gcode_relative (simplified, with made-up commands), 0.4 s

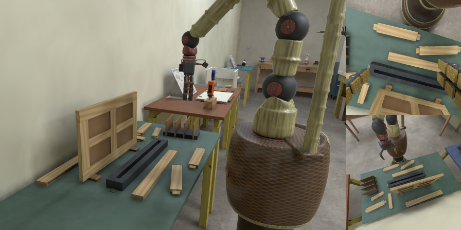R 379 -261 349, 0 0 -100, 0 100 0, 132. Base. Camera 444 1034 627, 0 -96 -28, -100 -1 4

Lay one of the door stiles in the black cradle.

G91 G1 X-0.1 Y0.2 Z0.1 A-0.1 B0.1 C0.0 S132.0
M100 (base) 67.1 99.1 -0.1
